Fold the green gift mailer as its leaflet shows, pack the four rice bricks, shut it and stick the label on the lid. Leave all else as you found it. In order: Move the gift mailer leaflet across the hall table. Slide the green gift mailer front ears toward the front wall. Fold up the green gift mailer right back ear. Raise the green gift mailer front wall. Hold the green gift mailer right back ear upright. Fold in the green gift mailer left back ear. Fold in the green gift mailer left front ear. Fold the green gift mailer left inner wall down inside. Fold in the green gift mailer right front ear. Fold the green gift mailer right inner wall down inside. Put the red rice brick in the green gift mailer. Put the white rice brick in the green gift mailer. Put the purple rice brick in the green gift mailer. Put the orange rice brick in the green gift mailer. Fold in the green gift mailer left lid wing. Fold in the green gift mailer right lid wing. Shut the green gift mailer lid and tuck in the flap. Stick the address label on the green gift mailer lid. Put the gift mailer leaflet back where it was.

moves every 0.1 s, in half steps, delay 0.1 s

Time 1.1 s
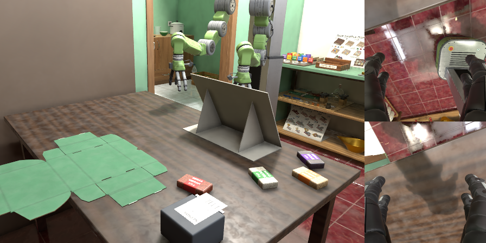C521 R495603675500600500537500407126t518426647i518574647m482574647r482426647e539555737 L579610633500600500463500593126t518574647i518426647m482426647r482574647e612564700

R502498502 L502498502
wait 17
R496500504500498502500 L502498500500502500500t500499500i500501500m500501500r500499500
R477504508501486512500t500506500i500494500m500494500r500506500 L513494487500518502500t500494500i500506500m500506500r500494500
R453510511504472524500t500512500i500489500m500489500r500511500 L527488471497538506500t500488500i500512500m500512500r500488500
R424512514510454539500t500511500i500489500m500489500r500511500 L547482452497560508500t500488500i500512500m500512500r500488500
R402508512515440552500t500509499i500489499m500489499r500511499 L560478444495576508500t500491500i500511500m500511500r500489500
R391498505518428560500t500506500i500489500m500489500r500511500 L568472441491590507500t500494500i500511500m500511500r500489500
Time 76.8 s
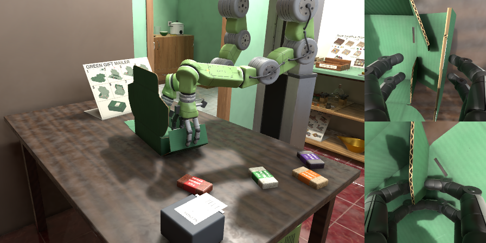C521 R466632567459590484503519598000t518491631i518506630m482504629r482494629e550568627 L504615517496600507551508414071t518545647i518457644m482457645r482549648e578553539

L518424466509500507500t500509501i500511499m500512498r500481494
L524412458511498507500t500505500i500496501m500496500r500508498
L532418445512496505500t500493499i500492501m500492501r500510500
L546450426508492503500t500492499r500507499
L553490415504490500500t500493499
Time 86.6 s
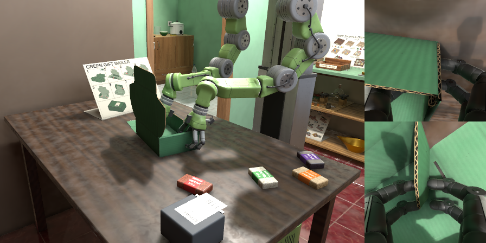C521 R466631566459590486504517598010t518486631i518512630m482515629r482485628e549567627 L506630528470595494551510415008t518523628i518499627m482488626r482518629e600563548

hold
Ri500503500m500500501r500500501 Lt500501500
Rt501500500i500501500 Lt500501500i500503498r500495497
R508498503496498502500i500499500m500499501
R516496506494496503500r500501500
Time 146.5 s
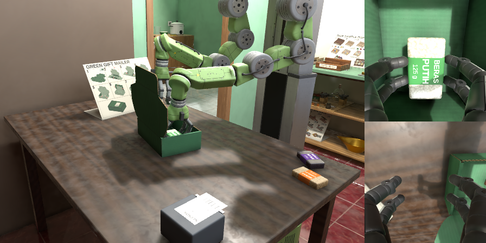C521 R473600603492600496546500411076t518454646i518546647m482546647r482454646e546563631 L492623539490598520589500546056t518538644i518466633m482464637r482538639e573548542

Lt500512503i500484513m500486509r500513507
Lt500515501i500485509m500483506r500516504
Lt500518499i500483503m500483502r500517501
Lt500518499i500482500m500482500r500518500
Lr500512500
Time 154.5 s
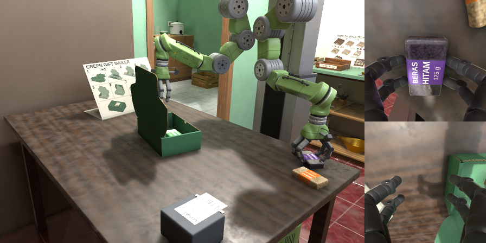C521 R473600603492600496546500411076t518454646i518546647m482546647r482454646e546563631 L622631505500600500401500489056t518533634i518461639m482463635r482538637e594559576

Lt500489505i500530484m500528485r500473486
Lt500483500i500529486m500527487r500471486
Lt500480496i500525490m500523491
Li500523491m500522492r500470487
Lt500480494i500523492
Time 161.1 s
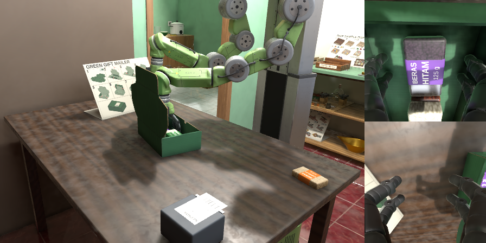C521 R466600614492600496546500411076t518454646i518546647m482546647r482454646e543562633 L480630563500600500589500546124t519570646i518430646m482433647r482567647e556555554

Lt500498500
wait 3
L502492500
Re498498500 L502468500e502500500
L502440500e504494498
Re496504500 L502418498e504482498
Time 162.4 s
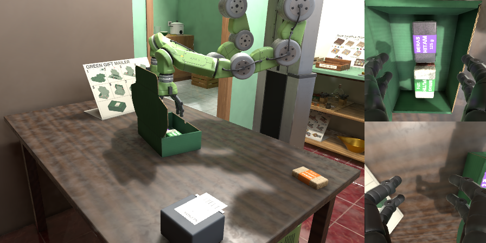C521 R466600614492600496546500411076t518454646i518546647m482546647r482454646e543562633 L485605554499600500589501546119t519567647i518432646m482433647r482567647e563552551

L572488387
L572490385
L572490387
L570490386e543510472
L570490386498498498500e537510474
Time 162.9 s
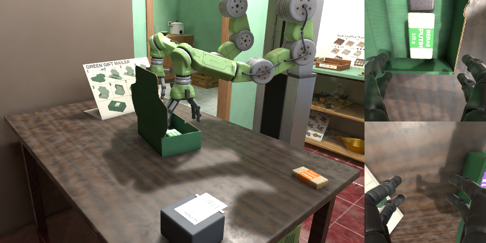C521 R467599614492600496546500411076t518454646i518546647m482546647r482454646e543562633 L501602529499600501589501546119t519567647i518432646m482433647r482567647e575554544

L572490387e533508475
L572488387e528504477
L572488387e522502476
L572488387e517500474
L572490387e511500471
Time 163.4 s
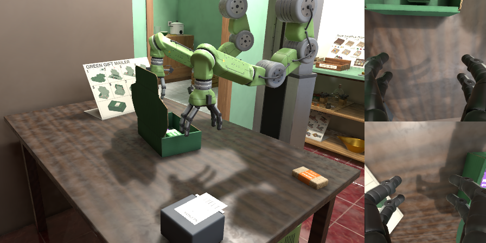C521 R467599614492600496546500411076t518454646i518546647m482546647r482454646e543562633 L521599498499600501588500547119t519567647i518432646m482433647r482567647e585556536

Re498500500 L571490389e507502467
L571490389
L569488388498498500500
L572488387
L571488389
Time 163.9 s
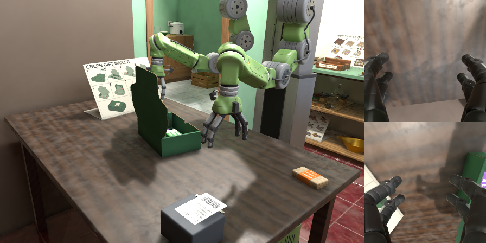C521 R467599614492600496546500411076t518454646i518546647m482546647r482454646e543562633 L536597472499600501588500547119t519567647i518432646m482433647r482567647e586555529

L571488389
L572488387
L571488389498498498500
L571488389
L575488393
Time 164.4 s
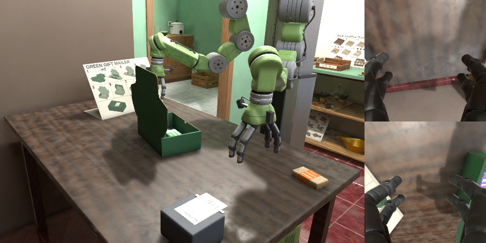C521 R467599614492600496546500411076t518454646i518546647m482546647r482454646e543562633 L556594441500600501588499548119t519567647i518432646m482433647r482567647e587550508

L589494414
L602500450
L601512510
L594520564498498500500
L585526599
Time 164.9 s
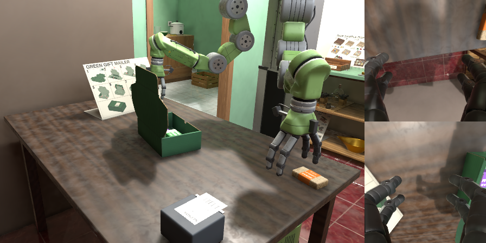C521 R467599614492600496546500411076t518454646i518546647m482546647r482454646e543562633 L577595432500600501588500548119t519567647i518432646m482433647r482567647e593550503

L578526608
L574526608
L574528606
L572528602
L569528597
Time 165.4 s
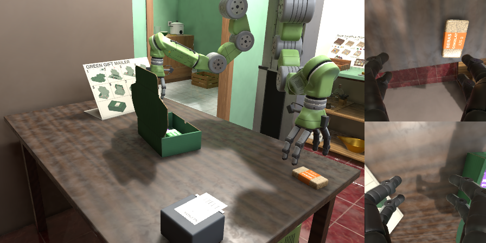C521 R467599614492600496546500411076t518454646i518546647m482546647r482454646e542562633 L596602459500600499587501549119t519567647i518432646m482433647r482567647e603559530

L558522582
L544518563
L525510535
hold
hold
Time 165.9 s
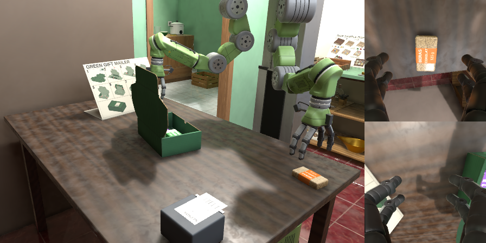C521 R467599614492600496546500411076t518454646i518546647m482546647r482454646e542562633 L607606474500600500587500549119t519567647i518432646m482433647r482567647e605562549

hold
L502500502500498500500
L502504502t500497500i500504500m500503500r500497500
L504524498t500492500i500509500m500508500r500491500
L507548493t500489500i500512500m500511500r500488500
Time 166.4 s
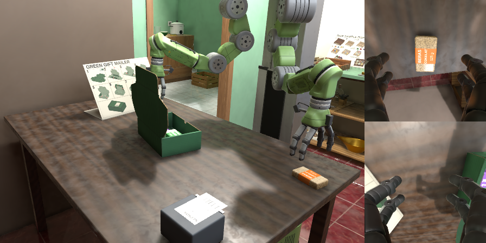C521 R467599614492600496546500411076t518454646i518546647m482546647r482454646e542562633 L607608474500600500587500549112t519564647i518436647m482436647r482564647e605563549

L509570491t500490500i500512500m500511500r500488500
L507576491t500493500i500512500m500511500r500488500
L507568493t500495500i500512500m500511500r500488500
L504556496t500495500i500512495m500511499r500488496
L502550500t500494500i500512491m500511494r500488491
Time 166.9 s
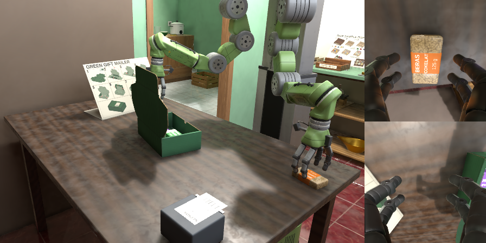C521 R467599614492600496546500411076t518454646i518546647m482546647r482454646e542562633 L609624472500600501587500549084t519553647i518453646m482451647r482547647e605568548

L502542502t500492500i500513485m500512489r500487485
L502524502t500491496i500511488m500512485r500489487
Lt500491493i500504494m500509489r500500499
Lt500491490i500497504m500498502r500503505
Lt500489487i500496505
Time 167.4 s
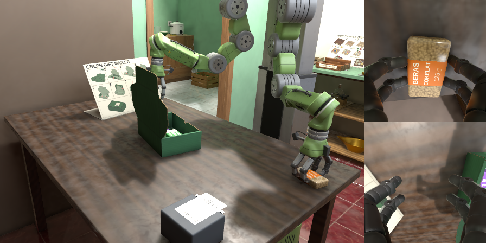C521 R467599614492600496546500411076t518454646i518546647m482546647r482454646e542562633 L609631472500600500587500549057t518540642i518467632m482466633r482537635e605570549

Lt500488495i500508497m500508498r500489495
Lt500490503i500522489m500521490r500478489
Lt500488505i500532482m500530483r500471484
Lt500484501m500527487r500472487
L502500500t500481497i500526488m500524491r500470487
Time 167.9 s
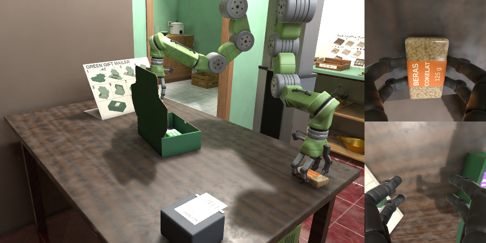C521 R467599614492600496546500411076t518454646i518546647m482546647r482454646e542562633 L609631472500600500587500549051t519536641i518469631m482469631r482537635e605570549

Lt500479495i500524490m500521493r500470487
hold
L502494500
L500470500
L498442500500502500500
L492418499502506500500
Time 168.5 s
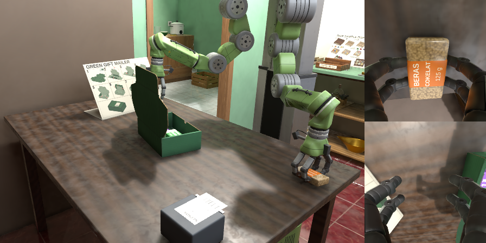C521 R467599614492600496546500411076t518454646i518546647m482546647r482454646e542562633 L609629472500600500587500549051t519536642i518469631m482469632r482536635e605570548

L476410498506514501500
Re500498500 L443418490514532501500t500480494m500521495r500469487e497476449
Re500500500 L411434483522552500500e489456429
L388452479526564499500
L375462483526570501500
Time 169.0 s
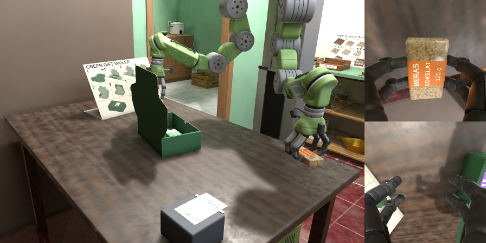C521 R467599614492600496546500411076t518454646i518546647m482546647r482454646e542562633 L598609470501600508595496530051t519535642i518468631m482468632r482536635e604563540

L372472495524574502500
L371474507520578506500
L371482521513580507500
L372488531511580509500t500479493
L375494540509580509500
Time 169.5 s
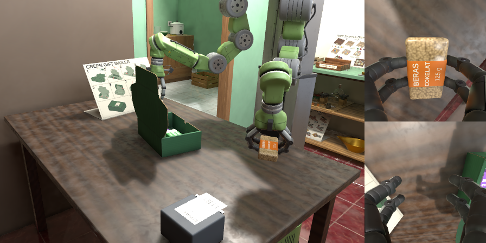C521 R467599614492600496546500411076t518454646i518546647m482546647r482454646e543562633 L566602470511597523593497464051t519535642i518468631m482468633r482536635e593551524

L377496546507580511500
L382500558505580513500
L389500569505578515500
L399500584503574514500
L408500593503568514500
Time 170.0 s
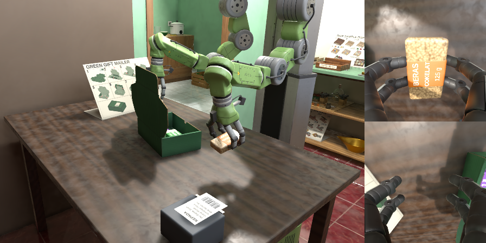C521 R466600614492600496546500411076t518454646i518546647m482546647r482454646e543562633 L532602484519597517542508409051t519535641i518468631m482468633r482535635e577551525

L421502605503564512500
L429500609501562512500
L432502614501558512500
L434502614503558514500
L436502612503556512500t500479492m500522495
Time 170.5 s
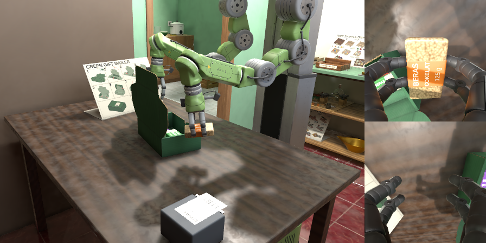C521 R467599614492600496546500411076t518454646i518546647m482546647r482454646e543562633 L514603508517598508491510401051t519535641i518468631m482468633r482535635e573555534

L436502614501556512500
L434502614501556512500
L436502612503558514500
L436502612503558514500
L436502612501556512500
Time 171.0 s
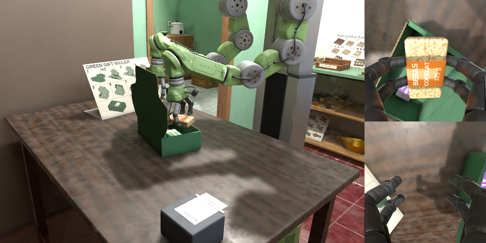C521 R466600614492600496546500411076t518454646i518546647m482546647r482454646e543562633 L497604536510599502443507418051t519534641i518467632m482467634r482535635e565558544

L437504610501554512500
L444512601501552512500
L461538570501538510500
L478562540501520506500
L493572513502508504500
